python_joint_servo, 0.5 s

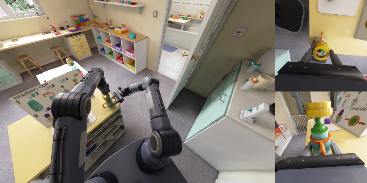R joints 21 75 11 62 43 75 47, 567 -75 46, -7 98 -21, 100 7 0, 58. L joints -41 67 -28 52 8 73 130, 570 -69 150, 0 0 -100, 96 27 0, 59. Torso joints 499. Base. Camera 40 -43 730, 56 -35 -75, -53 -85 0
right.servo_j([0.373, 1.307, 0.200, 1.084, 0.759, 1.309, 0.816])
right.gripper.move(0.058)
left.servo_j([-0.718, 1.171, -0.487, 0.910, 0.138, 1.278, 2.264])
left.gripper.move(0.059)
torso.move(0.499)
base.move(0.000, 0.000, 0.000)

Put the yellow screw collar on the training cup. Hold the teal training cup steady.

right.servo_j([0.373, 1.307, 0.199, 1.084, 0.758, 1.308, 0.815])
right.gripper.move(0.048)
left.servo_j([-0.718, 1.195, -0.483, 0.931, 0.149, 1.238, 2.284])
left.gripper.move(0.055)
